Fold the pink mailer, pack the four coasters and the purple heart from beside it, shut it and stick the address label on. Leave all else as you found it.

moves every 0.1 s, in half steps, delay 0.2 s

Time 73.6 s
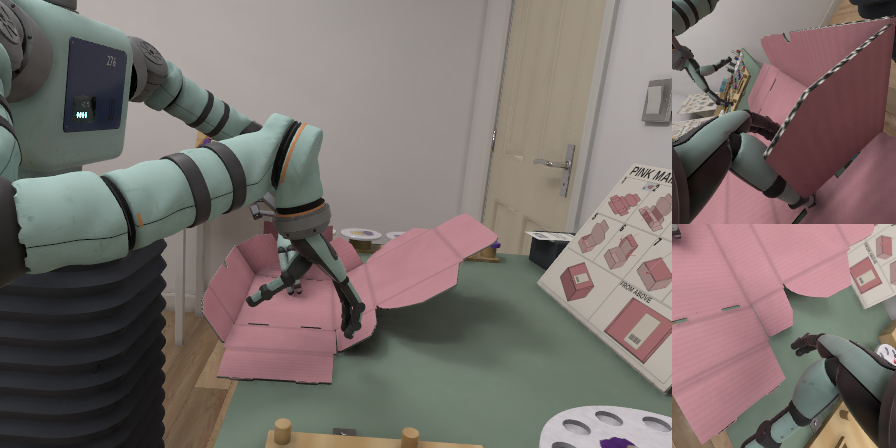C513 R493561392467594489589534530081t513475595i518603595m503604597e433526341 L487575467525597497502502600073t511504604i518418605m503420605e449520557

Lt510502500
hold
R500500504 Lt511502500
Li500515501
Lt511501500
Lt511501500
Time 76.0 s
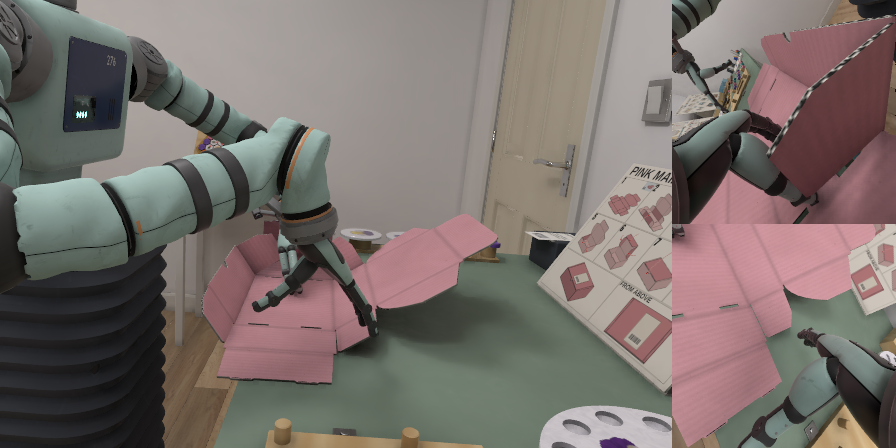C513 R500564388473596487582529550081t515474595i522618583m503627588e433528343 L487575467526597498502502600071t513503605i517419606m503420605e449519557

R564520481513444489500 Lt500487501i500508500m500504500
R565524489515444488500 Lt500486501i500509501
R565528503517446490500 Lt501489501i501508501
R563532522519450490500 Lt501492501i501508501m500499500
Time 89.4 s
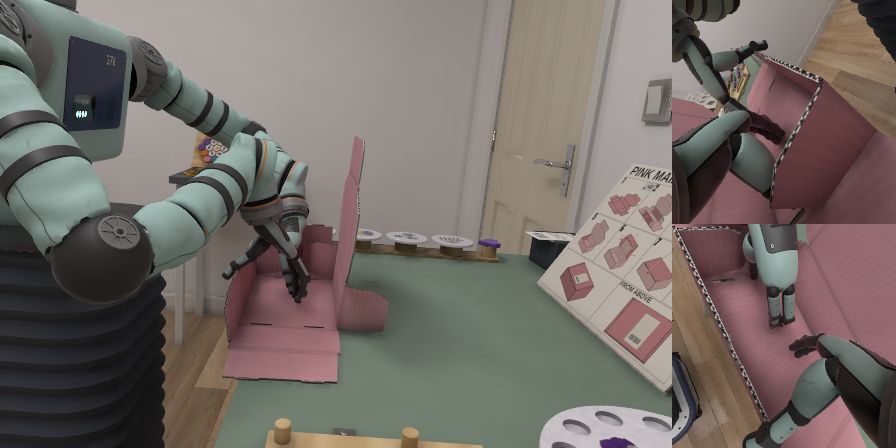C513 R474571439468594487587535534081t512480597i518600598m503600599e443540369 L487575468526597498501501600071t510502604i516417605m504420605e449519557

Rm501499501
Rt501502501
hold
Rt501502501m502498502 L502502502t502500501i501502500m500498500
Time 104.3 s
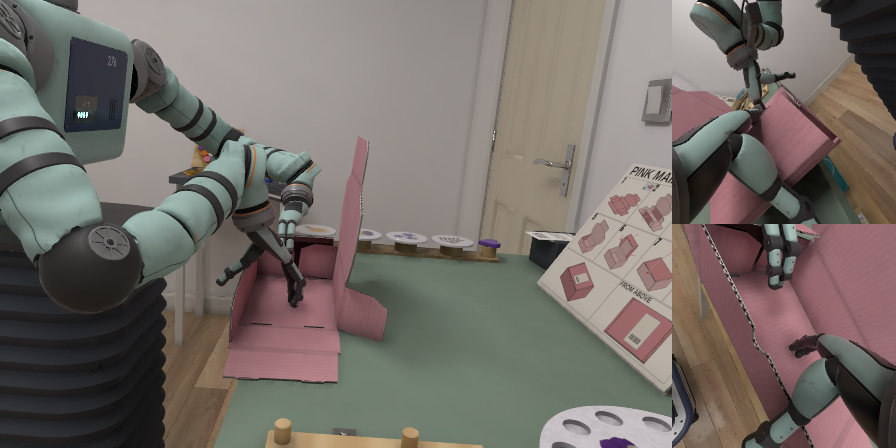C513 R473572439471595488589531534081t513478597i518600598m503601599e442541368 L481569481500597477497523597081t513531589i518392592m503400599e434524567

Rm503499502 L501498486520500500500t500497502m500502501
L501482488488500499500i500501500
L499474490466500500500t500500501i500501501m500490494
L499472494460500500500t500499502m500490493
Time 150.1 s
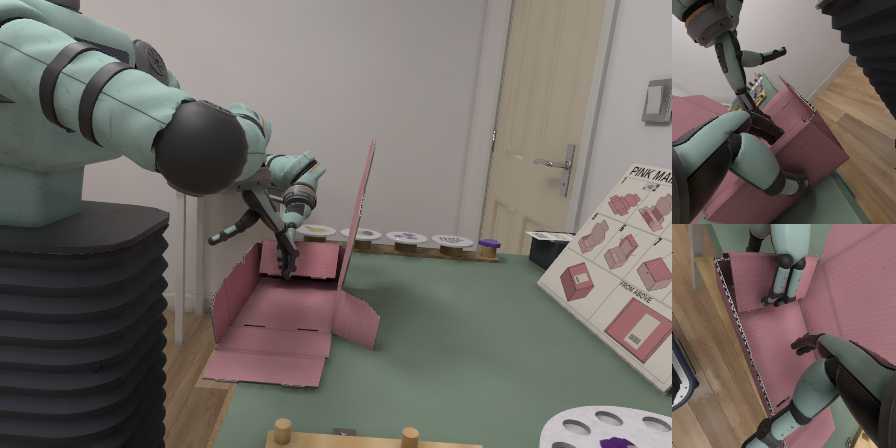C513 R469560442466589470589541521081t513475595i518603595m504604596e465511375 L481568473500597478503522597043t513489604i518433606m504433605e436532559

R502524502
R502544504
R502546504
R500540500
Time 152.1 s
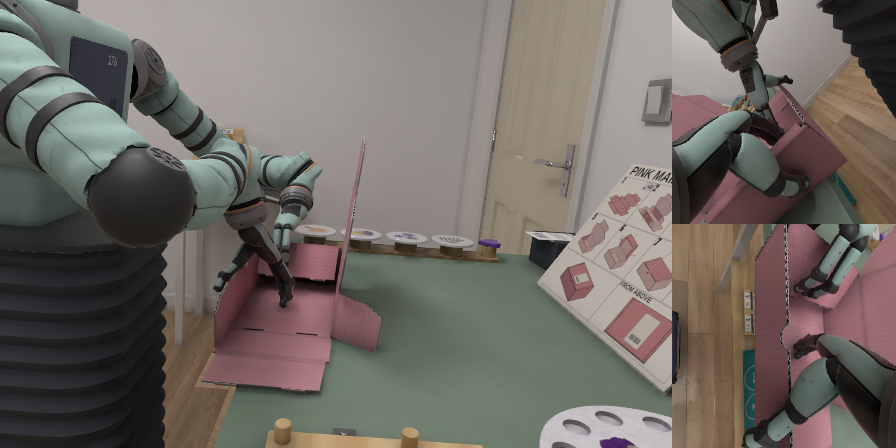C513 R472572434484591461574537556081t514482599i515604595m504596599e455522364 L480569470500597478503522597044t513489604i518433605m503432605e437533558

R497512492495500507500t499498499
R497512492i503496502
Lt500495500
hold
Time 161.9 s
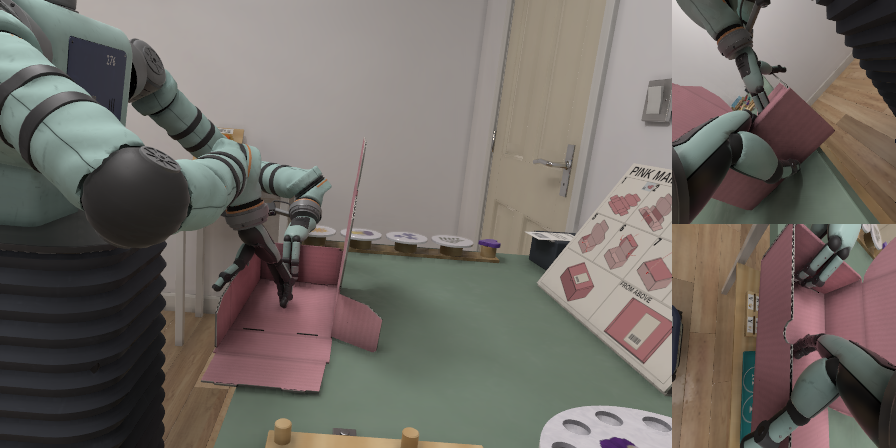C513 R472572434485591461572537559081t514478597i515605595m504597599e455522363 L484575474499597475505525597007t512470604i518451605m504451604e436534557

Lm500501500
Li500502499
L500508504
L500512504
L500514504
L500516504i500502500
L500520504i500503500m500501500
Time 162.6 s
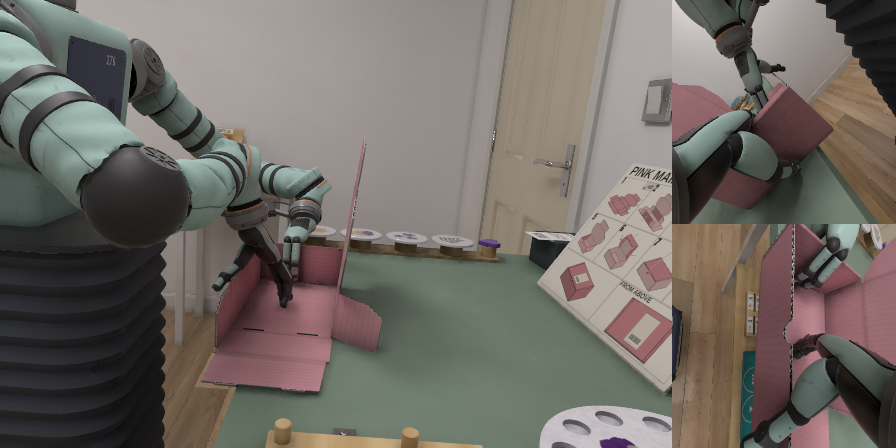C513 R472572434485591461572537558081t514478597i515605595m504598599e455522363 L484575474499597475505525597007t513470604i518451605m504451605e436534557

hold
hold
hold
Lt501490497i500507497m500503499
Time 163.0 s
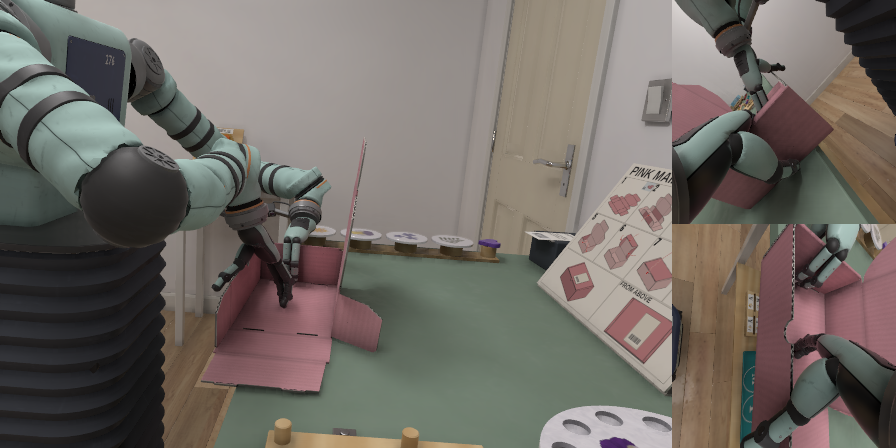C513 R472572434485591461572537559081t514478597i515605595m503598598e455522363 L484575474499597476505524597007t513470604i518451606m504451605e436534557

Lt502483493i499512495m500505497
Lt503478490i499514493m500507496
Li499514494m500507497
hold
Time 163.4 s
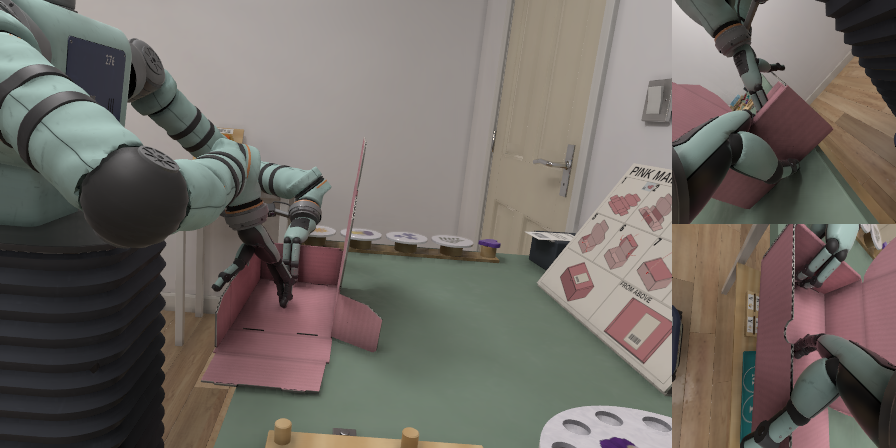C513 R472572434485591461572537559081t514478597i515605595m503598598e455522363 L484576474499597476505524597004t512468603i518452605m503451604e436534557

hold
L500512504t502484494i499510496m500504498
L500508504t502488496i499507497m500503499
L500502504t501491497i499506498m500502499
L500496504t501492498i499504499
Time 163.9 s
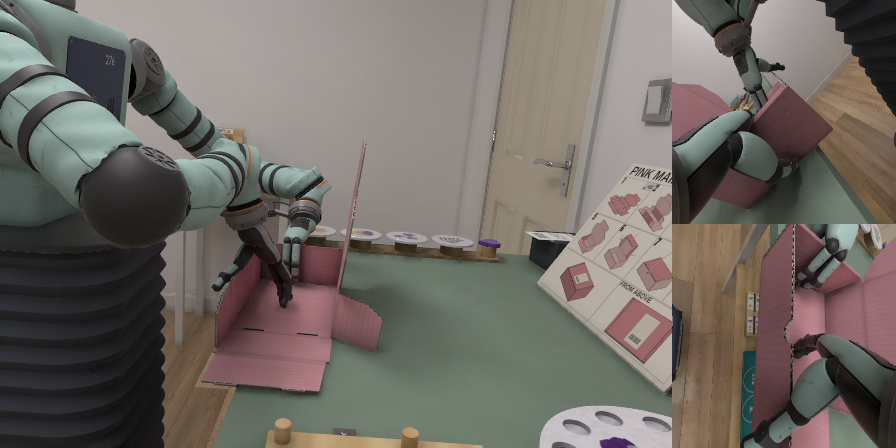C513 R472572434485591461572537559081t514478597i515605595m504598598e455522363 L484575474499597476505524597005t512468603i518452605m503451605e436534557

L500492504t501494498i500504499m501501499
L500488504t501494499i500503499
L500488504t501495499m500501500
L500492502i500502499
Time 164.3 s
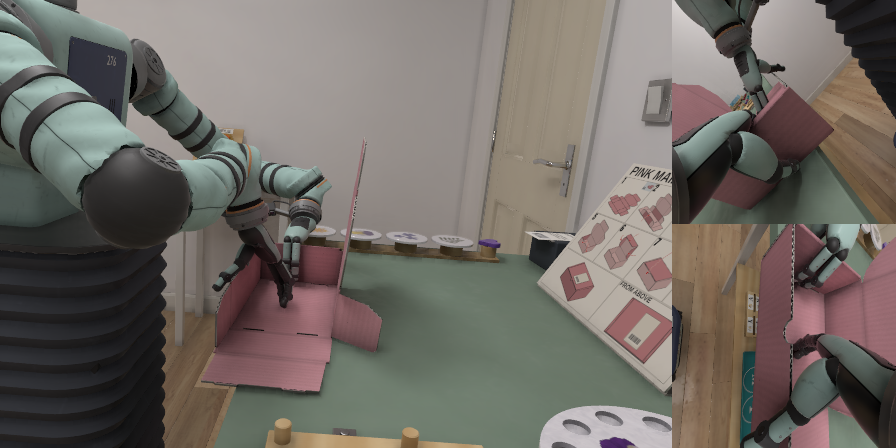C513 R472572434485591461572537559081t514478597i515604595m504598599e455522363 L484575475499597476505524597007t512470604i518451605m503451605e436534557

Lt500496499m500501500
hold
Lt500497499i500502500
L500492502t500499500i500501500m499500500
L500488502t500501500i500499500m500499500
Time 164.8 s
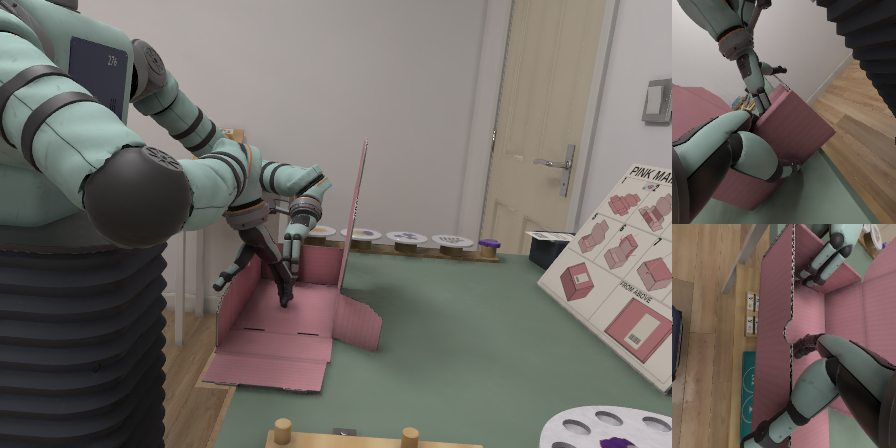C513 R472572434485591461572537559081t514478597i515604595m504598599e455522363 L484574475499597475505525597007t512470604i518450605m504450605e436534558

Lt500501500m500499500
Lt500502500i500498500m500498500
Lt500503500i500498500m500498500
Lt500507500i500495500m500495500
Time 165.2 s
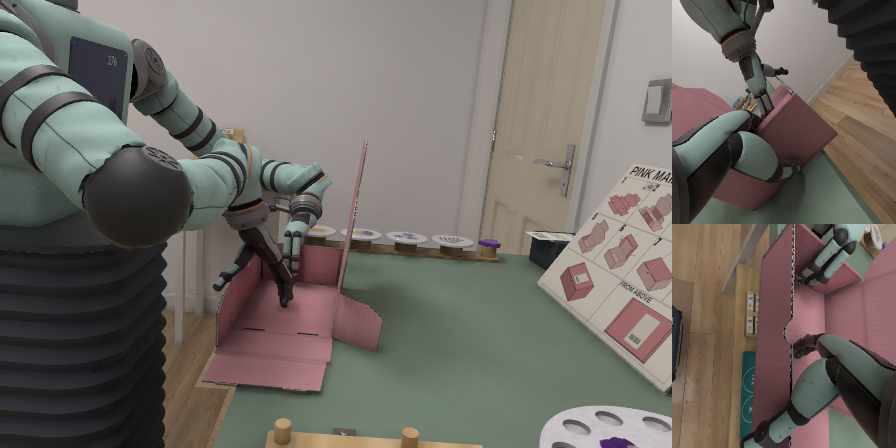C513 R472572434485591461572537559081t514478597i515604595m503598599e455522363 L484573475499597475505525597011t512471605i518448605m503448606e436533558

Lt500511500i500489499m500489499
Lt500510500i499487499m500488498
Li499489499m500490498
L500496498i499493499
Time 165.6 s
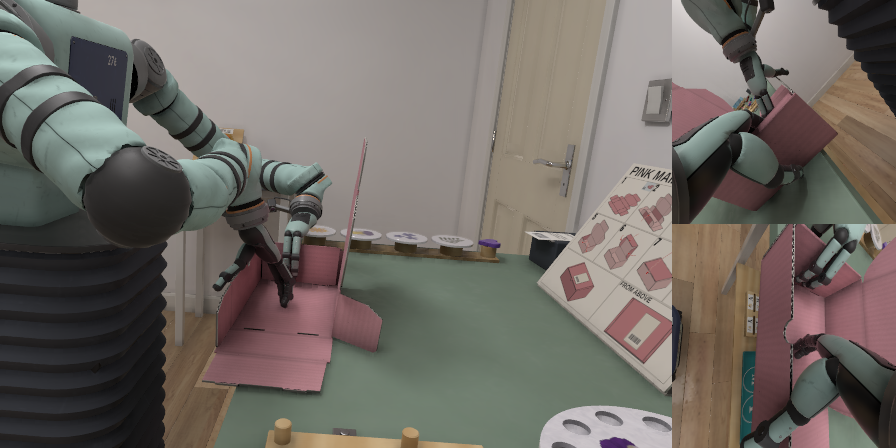C513 R472572434485591461572537559081t514478597i515604595m503598599e455522363 L484573475499597474505526596031t512481605i518437605m503437605e436533558

L500494498i500501500
L500492498i500504501m501501500
L500490498m501503500
L500492500i500504501m500504501
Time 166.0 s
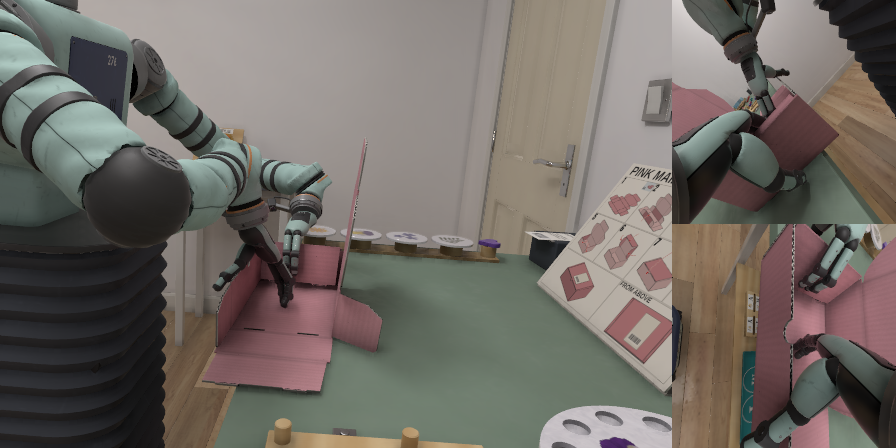C513 R472572434485591461572537559081t514478597i515604595m503598599e455522363 L484572475499597474505526596039t512484605i517432605m503432604e436533558

L500494500i500504500m500504501
Lm500504501
Li501504499m500504500
hold
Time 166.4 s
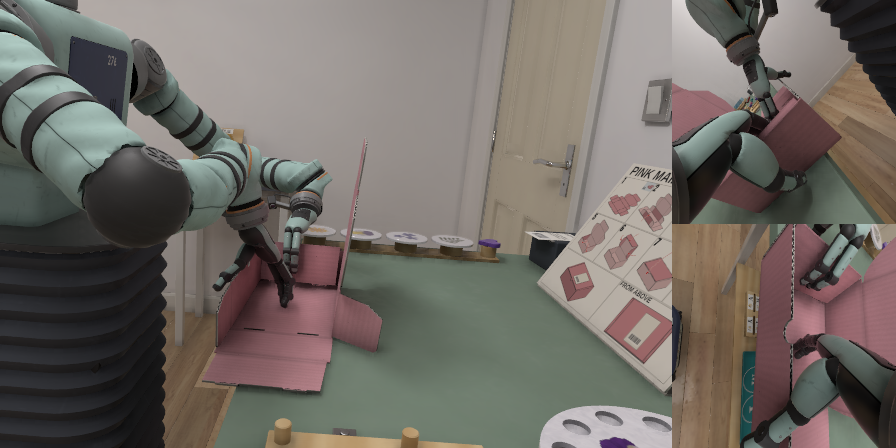C513 R472572434485591461572537559081t514478597i515604595m503598599e455522363 L484571475499597474505526596036t512484605i517435606m504435605e436532559

hold
hold
Lm499502500
L496496496502500500500t501505500i500496500m499497500
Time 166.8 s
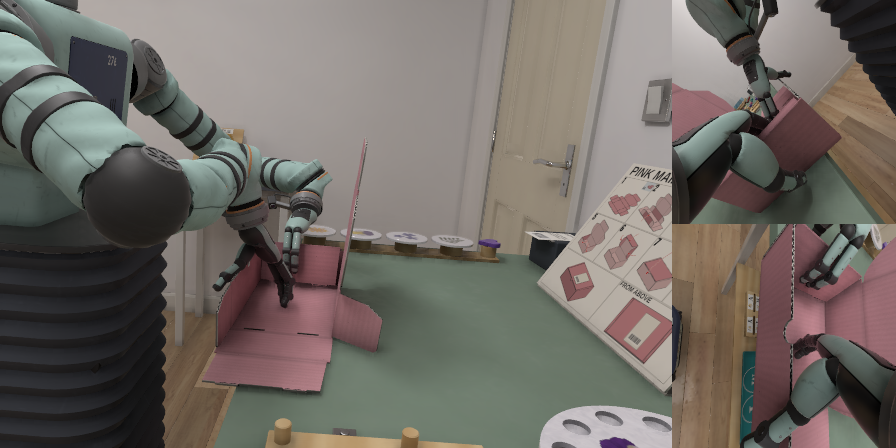C513 R472572434485591461572537559081t514478597i515604595m503598599e455522363 L484571475499597474505526596034t512484605i518437605m504437606e436532559

L493490489504500500500i499494501m499496500
L490488483504500500500i499494500m500495499
R497514492 L488486483504500500500t500502500
R497516488 L490488483504500500500i500501500
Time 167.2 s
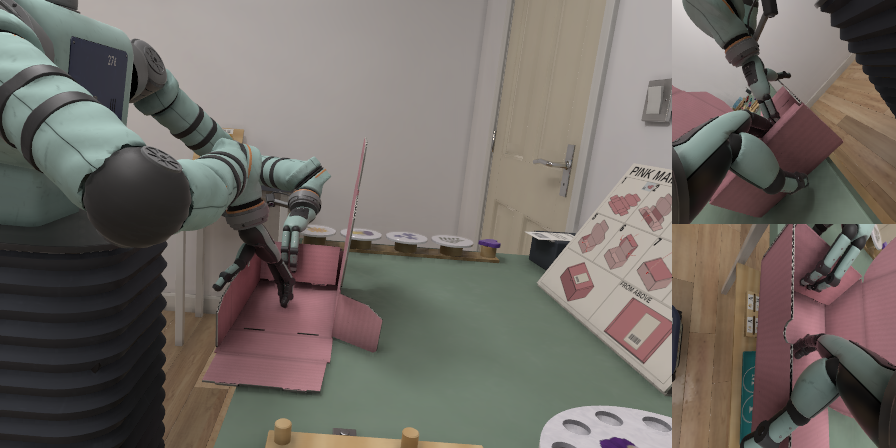C513 R472572434485591461572537559081t514478597i515604595m503598599e455522363 L483570473499597476505524597043t513488605i518432606m503433605e437532558

R494516481 L494494481
R493516473e489508487 L496498478m501500500
R492516465 L497498472i500501500m501501501
R492516461 L497498470t500498500
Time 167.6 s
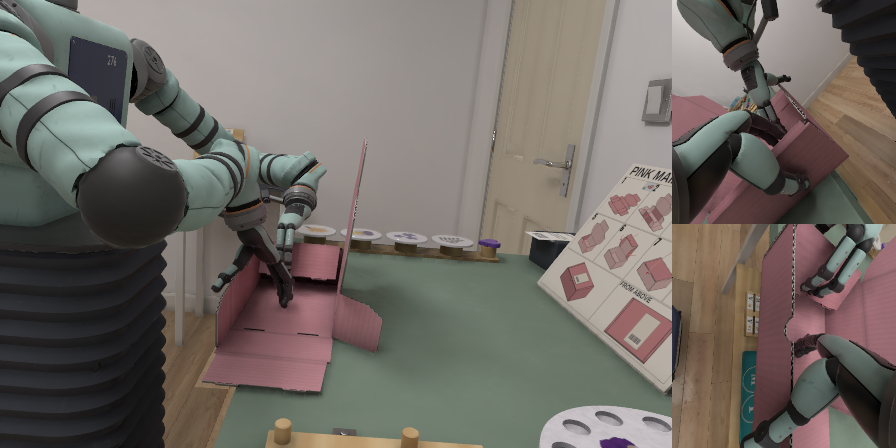C513 R471572432486591461572536559081t514478597i516605594m504601597e453522361 L481568469500597478505522597046t513490605i518433606m503432605e439531557

R492514463 L495498472i500501500m500500501
R493514469 L496498478t500492499i500505499m500501499
R496514476 L498498484t501486498i500508499m500503499
R496516484 L499498490t501486498i500508499
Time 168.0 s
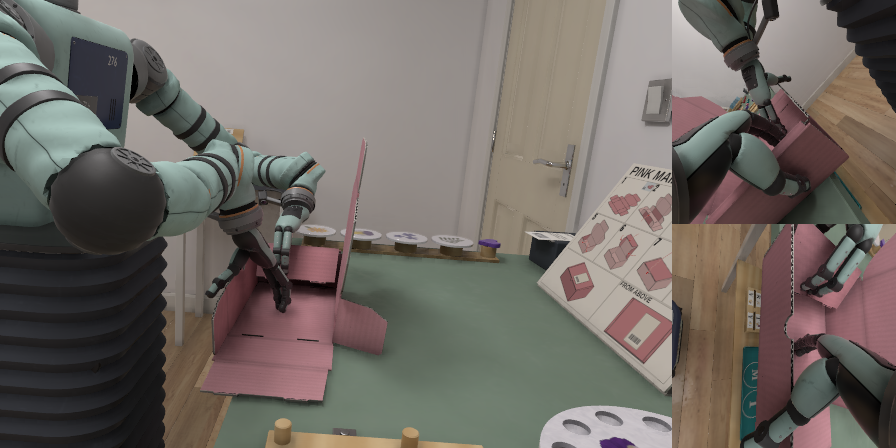C513 R471572427486591462572536559081t514478597i516605594m504602597e451522356 L481568464499597478505522597045t513490605i518433605m504432606e441533554

Lt501489499m500503500
R495514492 Lt500493499i500502500
Lt500495500i500500501
Lt500497500i500499500m500499500
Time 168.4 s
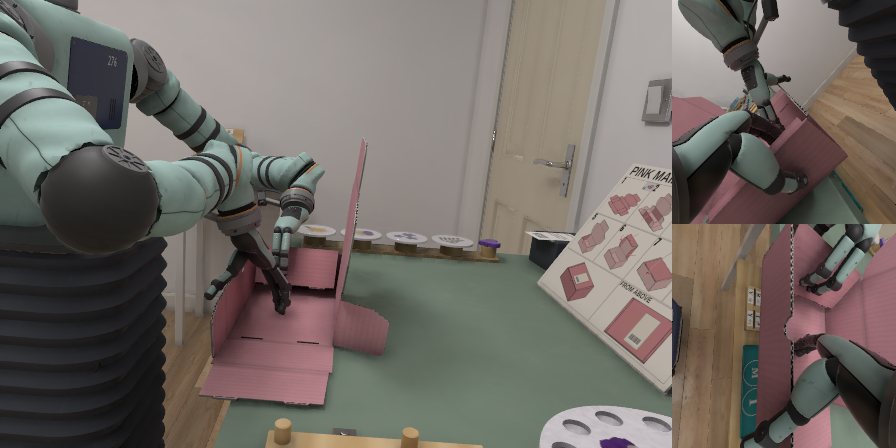C513 R471572426486591461572536559081t514478597i515605594m503602597e450522355 L480568464500597478505522597036t513486604i518439605m504436605e441533553

Lt500497500i500498500
Lt500497500
Lt500498500
Li500499500
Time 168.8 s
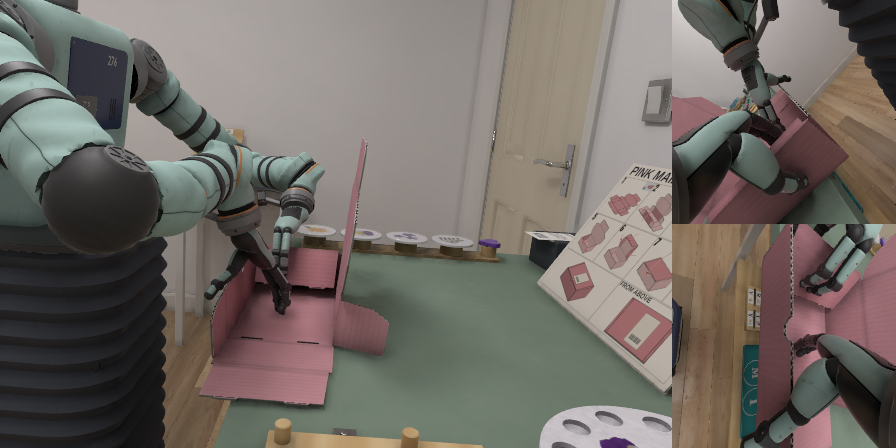C513 R471572426486591461572536559081t514478597i515605594m503602597e450522355 L480568463500597478505522597039t512487605i518437605m504435605e441533553

hold
hold
Lt500498500m500499500
hold
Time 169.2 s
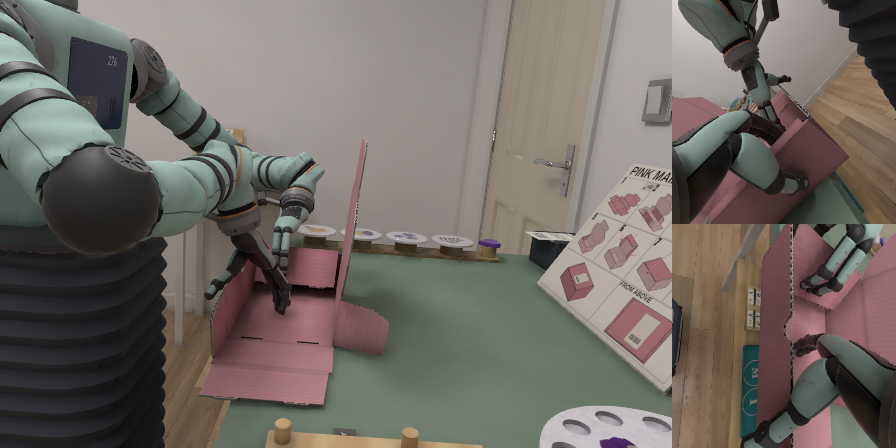C513 R471572426486591461572536559081t514478597i515605594m503602597e450522355 L480568463500597478505522597040t512488605i518436605m504435605e441533553

R499514488493496509500 L500500500502500502500
R499514488493490509500 L500500502504498502500
R501516488493490509500 L502500502504498500500
R499516486493492509500 L502500502504498500500
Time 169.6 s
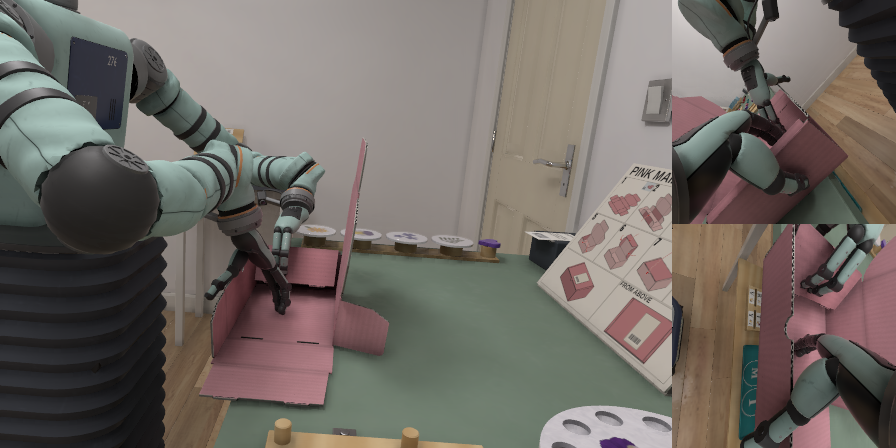C513 R471572426488591460570536562081t514478597i515605594m503601597e450521355 L480568464499598479504521598041t512488605i518436605m504434605e442532554

R499516488493494509500
hold
hold
hold
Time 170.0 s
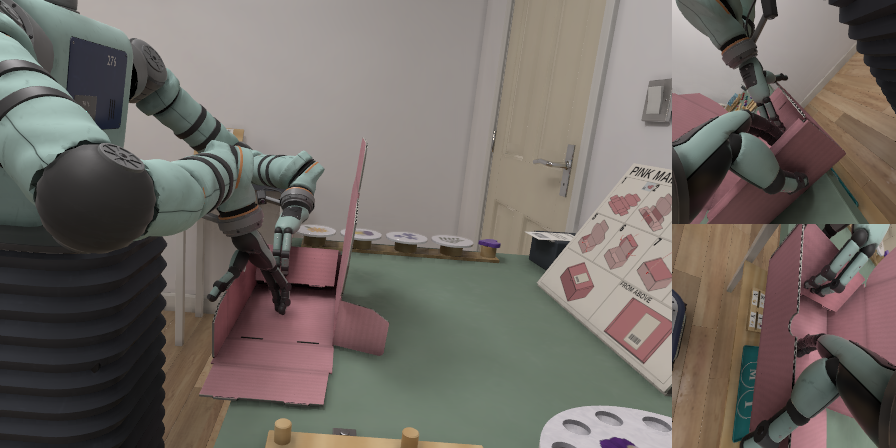C513 R472572425490591460567536565081t514478597i515605594m503601597e450521354 L481569464499598480504520598040t513487605i518435605m504434605e442532554

hold
L500500500504500500500t500497499i500503500m500501500
L500502500510500499500t501493499i500505500m500502500
L502502498514500499500m500503500
L502500498518500500500t500495500i500505500
L500500500518500500500t500494499i500506499m500503500
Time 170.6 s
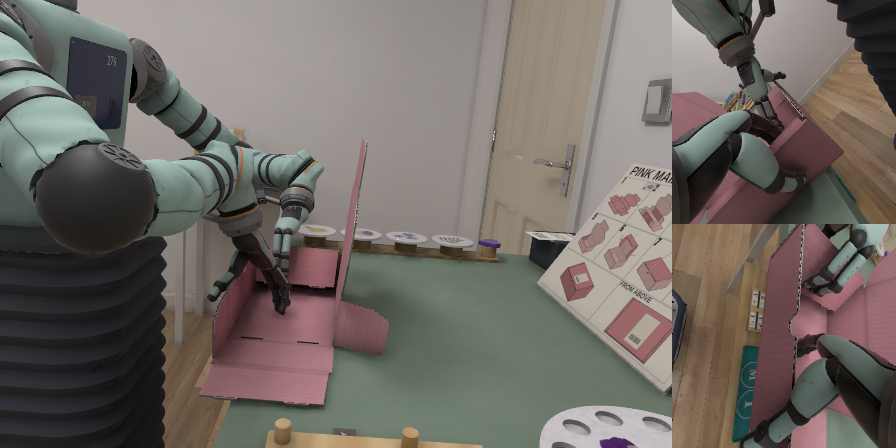C513 R472572425490591460567536565081t514478597i515605594m503601597e450521354 L481569465500599485504515599035t513483604i518437605m504435605e444531553

L500500500516500498500t500493499i500506499m500503500
L500498502512500499500t500492499i500507499m500504500
L500498502508500501500t500492499i500507499m500504500
L500498502500500500500t500491498i499508498m500504499
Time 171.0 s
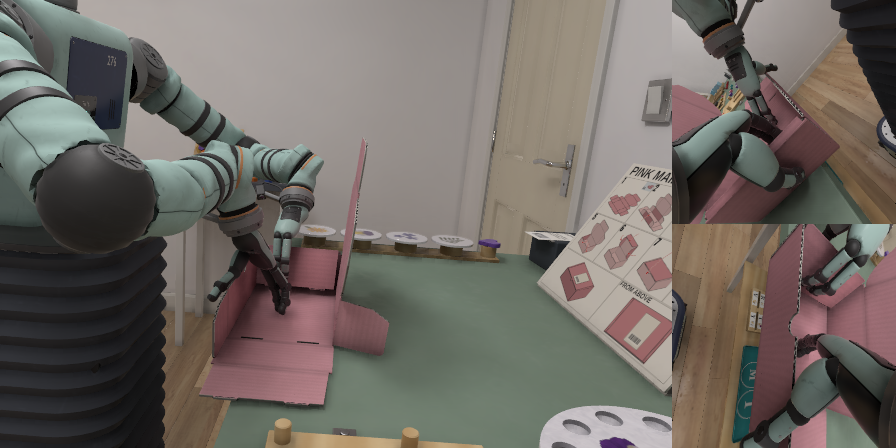C513 R472572425490591460567536565081t514478597i515605594m503601597e450521354 L481570465501600498504502600027t513479604i518441605m504439605e448527552

L500496504494500501500t500491498i499508498m500505499
L500496504488500501500t501490497i499508498
L500496504486500501500t501490497i500507498m500504499
L500496504484500502500t501489497i500507499m500503500
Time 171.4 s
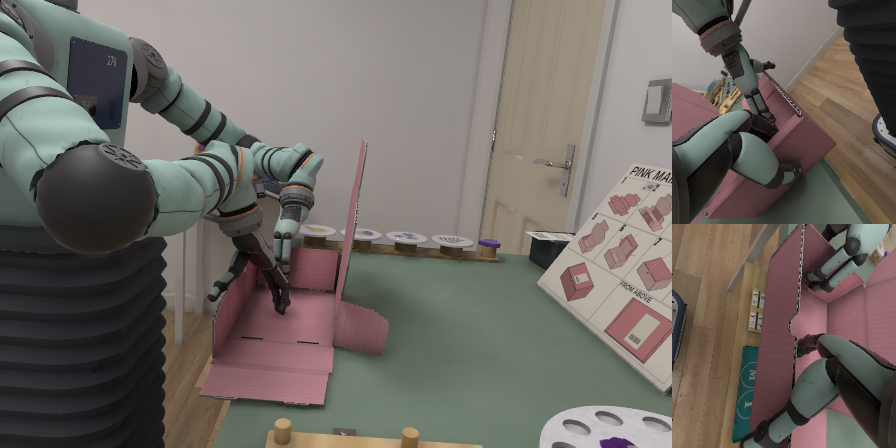C513 R472572425490591460567536565081t514478597i515604595m503601597e450521354 L481569467500600496504504600015t513473603i517447604m504444604e446528553

L500496502484500500500t501489497i500507499m500503500
L500496502482500500500t501489497i500508498m500503500
L500496502480500500500t501487496i500509497m500504499
L500496502478500500500t501486495i500510496m500505499
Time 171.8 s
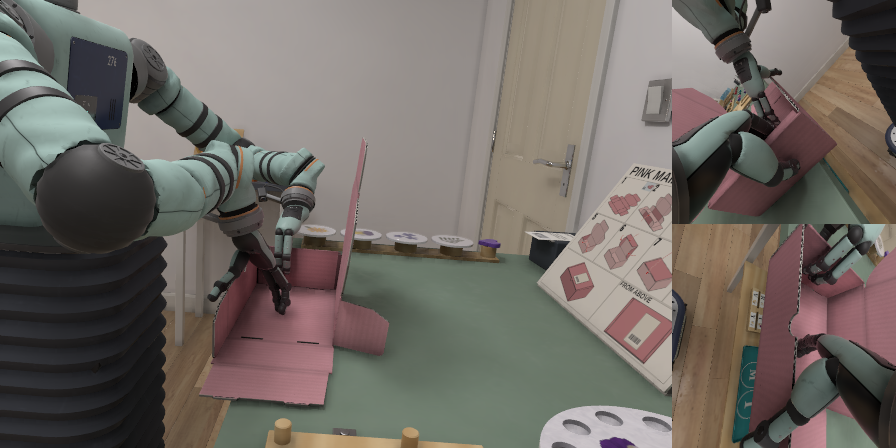C513 R472572425490591460567536565081t514478597i515604595m503601597e450521354 L481569468500599484504516599007t513469602i517451604m504448604e441531556

L500496502478500502500t501485494i499512496m500505499
L500496500488500501500t501484493i499513495m500505498
Lt501483493i499514494m500506498
Lt502482492i499516493m500507497
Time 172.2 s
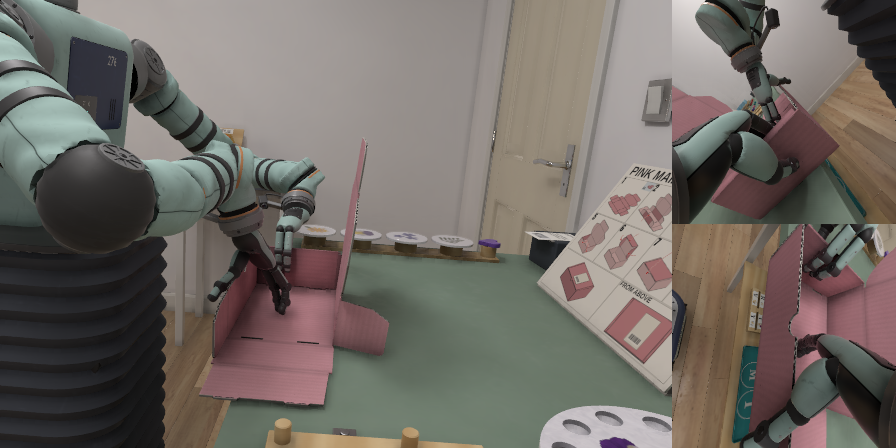C513 R472572425490591460567536565081t514478597i515604595m503601597e450521354 L481569468499595468503532595005t513467603i517451605m504450604e436534557

Lt502481491
Lt502479491i500517493m500508497
hold
Lt503478489i500518492m500508496
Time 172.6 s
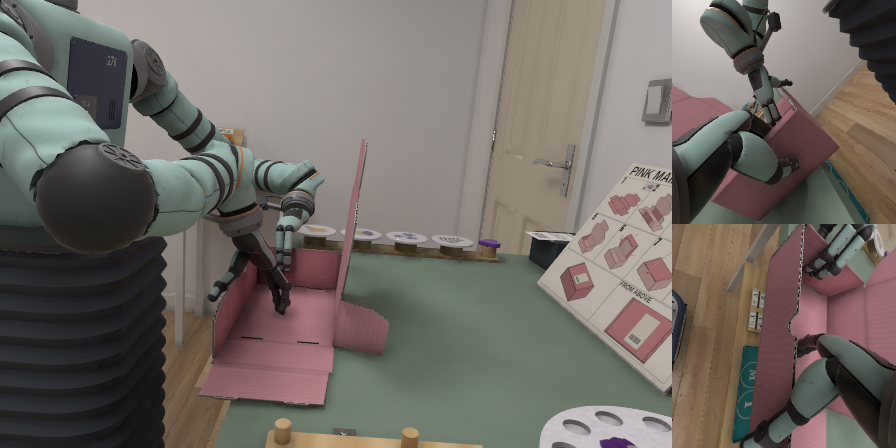C513 R472572425490591460567536565081t514478597i515604595m503601597e450521354 L481569468499595469504531595004t513467603i517451605m503450604e436534557

Lt501481492i494514494m500507497
L500498500t500486495i495511496m501504498
L506504499502500500500t501490496i499509496m501504498
L512514497506500499500t501493498i500507497m501503498
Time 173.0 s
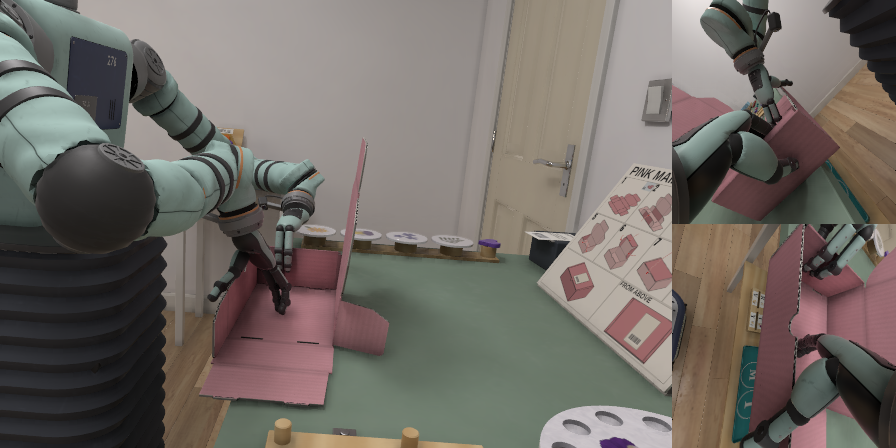C513 R472572425490591460567536565081t514478597i515605595m503601597e450521354 L481569468499595469503531595005t512468603i518451605m503450605e436534557

L514522499508500499500t500495499i499506498
L514526499508500501500t498497499i499506498m500503499
R497514490 L510524499506500501500t498498499i500505498m500503499
L506524499m500502499
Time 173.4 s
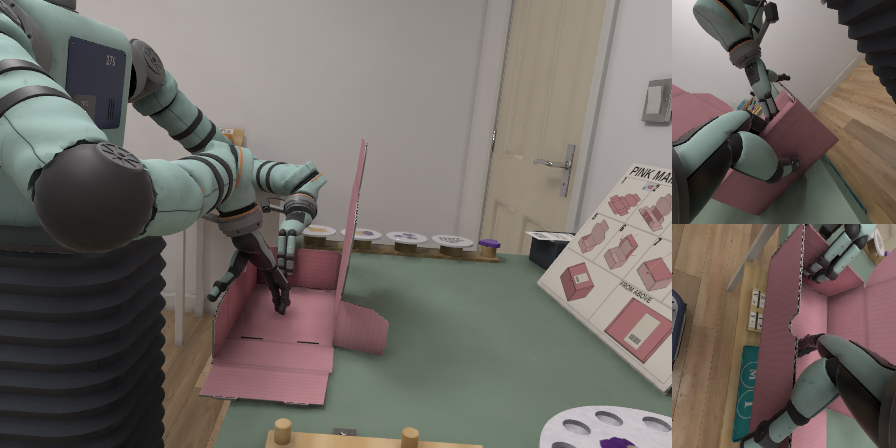C513 R472572425490591460567536565081t514478597i515605594m503601597e450521354 L483572468499596473504527596006t514468604i518450605m504450604e438534555

L502522500t499498499i500504499
L500520502m500501500
L500520504
L500520504i500502499
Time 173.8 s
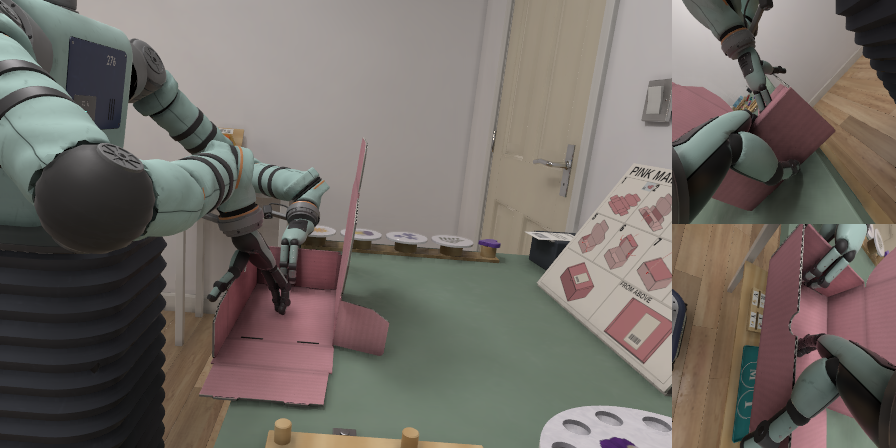C513 R472572425490591460567536565081t514478597i515605594m503602597e450521354 L483575467499597474503526597007t512471604i518452605m504451604e438535554

Lt501496499m500499500
hold
Lt501497500
L498518502
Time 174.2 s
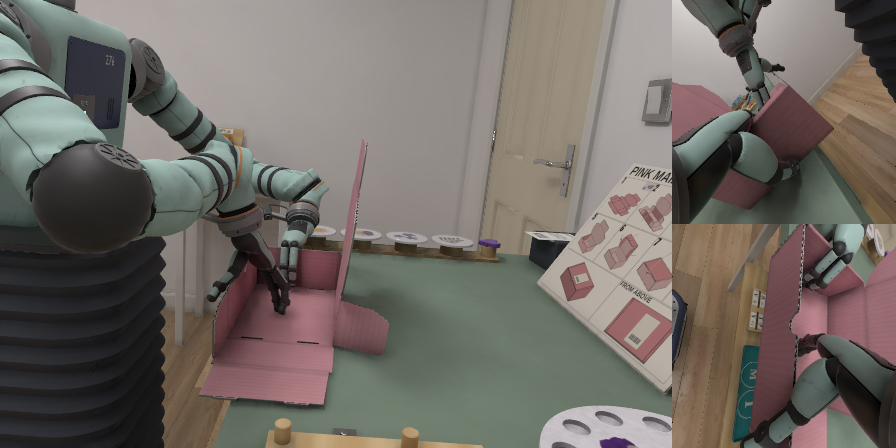C513 R471572425490591460567536565081t514478597i515605594m503603597e450521354 L484575467500597475503525597007t512470603i518451605m504450604e439535554

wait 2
L500510502
L500504504
L500498504
L498494502498500500500
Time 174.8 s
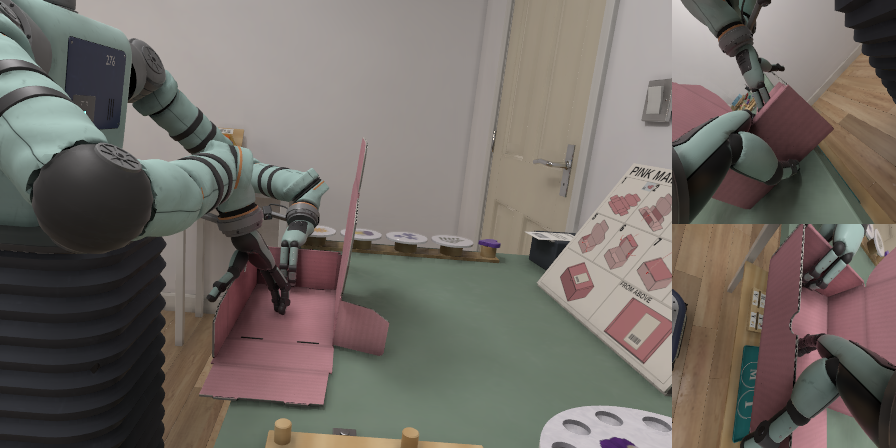C513 R471572425490591460567536565081t514478597i515605594m503602597e450521354 L483575468499597476503524597007t512470604i518451605m504450604e439535554

L500492502506500499500
L500492500516500498500m500501500
L498494498520500500500
L500498496520500500500t500498499i499504499
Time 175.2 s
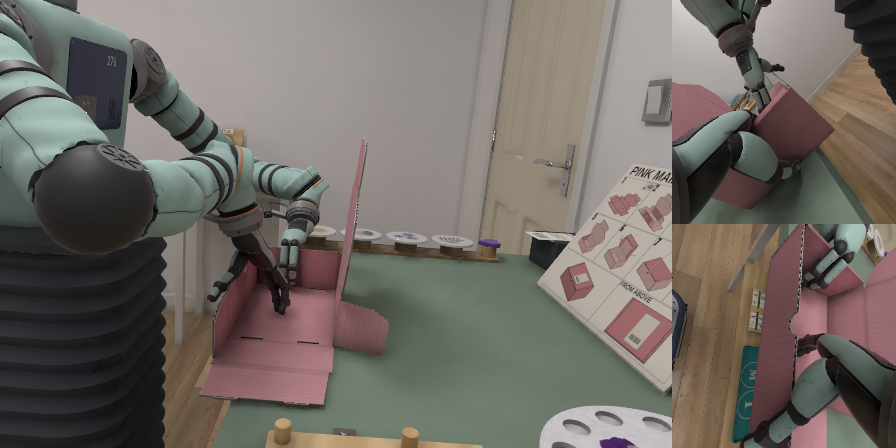C513 R472572425490591460567536565081t514478597i515604595m503602597e450521354 L484574468500598482503518598008t513469604i518450605m504449605e441533554

L500502498512502499500
L500506500
L500512500
L500514500
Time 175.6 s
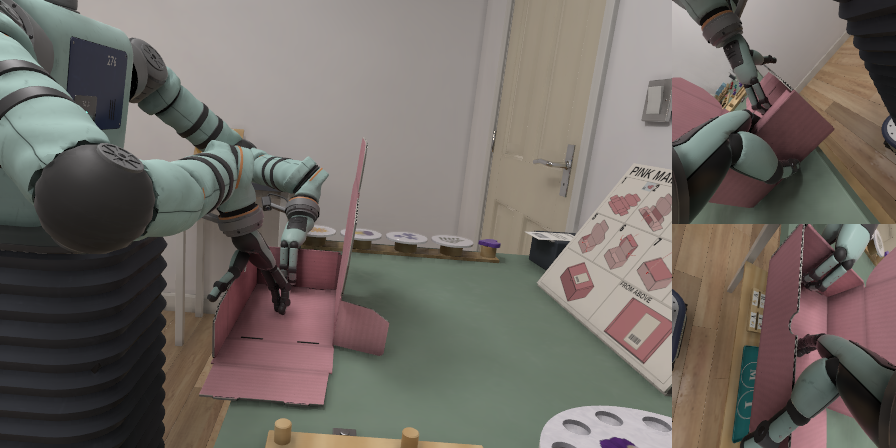C513 R472572425490591460567536565081t514478597i515604595m503602597e450521354 L484575468500600491504509600007t513469603i517450605m504449605e444530553

L500514500
L500516500
L500518502
hold
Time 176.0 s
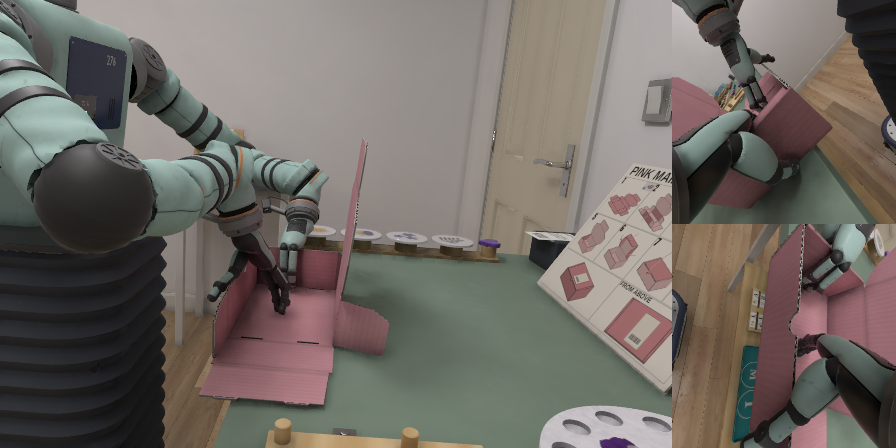C513 R472572425490591460567536565081t514478597i515605595m503602597e450521354 L483576467500600490504510599007t513470603i517451604m504450604e444531552

hold
L500508502
L500500502
L500490502502500500500
L498484502500500502500
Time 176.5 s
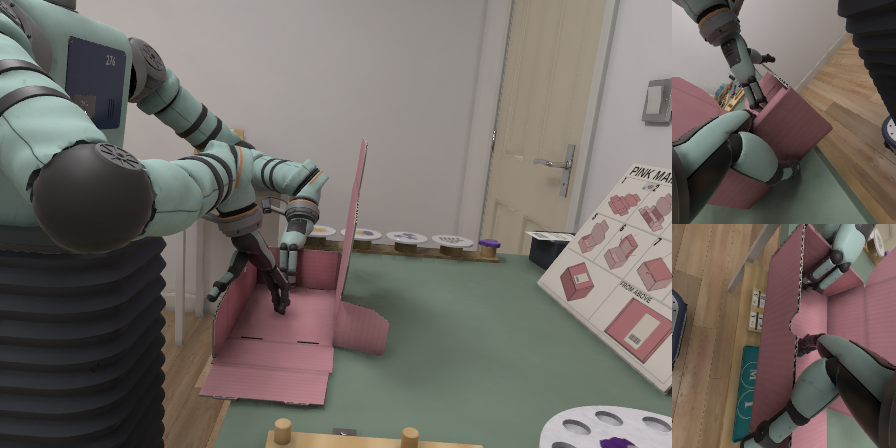C513 R472572425490591460567536565081t514478597i515605595m503602597e450521354 L483576467500600491504509599007t513470604i517451605m504450604e444531553

L496480500497500514500i500504499
L494480501495500527500
L494484501495498533500
L494486501496498535500
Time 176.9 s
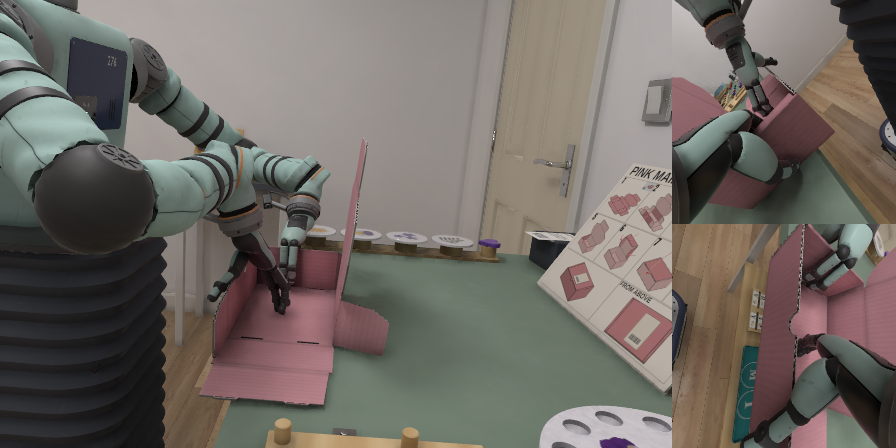C513 R472572425490591460567536565081t514478597i515604595m503602597e450521354 L482572468490599489502511599007t512469603i517450605m504449605e446529553

L492490501496500535500
L492496501497500532500
L496504500500500520500
L498510500t501499500
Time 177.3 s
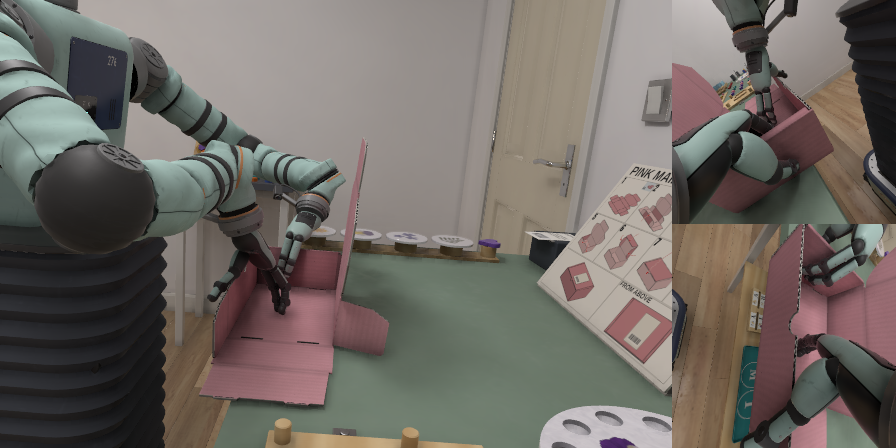C513 R472572425490591460567536565081t514478597i515604595m503602597e450521354 L480570468468594486499514599007t512469603i517450605m504449605e449527550

L498514500
L498514500
L500512500
L500512500
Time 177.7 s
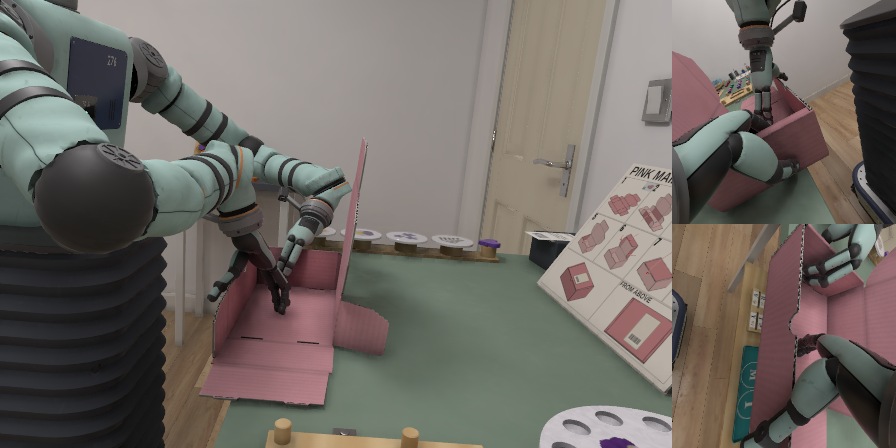C513 R472572425490591460567536565081t514478597i515604595m503602597e450521354 L480572468463592486498514599007t513469604i518450605m504450605e449528549

hold
hold
L500506500
hold
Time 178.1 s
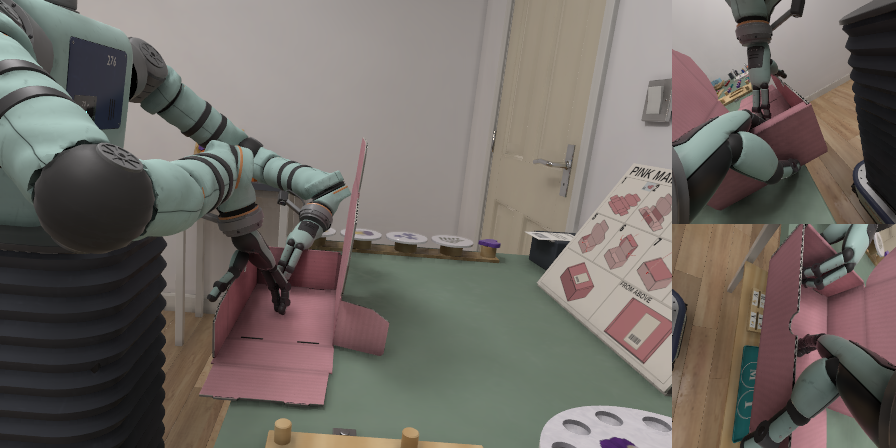C513 R472572425490591460567536565081t514478597i515604595m503602597e450521354 L480574468463592486498515599007t513470604i518451605m504450605e449529549

hold
L500510500
L498514500
L498516500
L498518500t499498500
L498518500t500497499i500503499
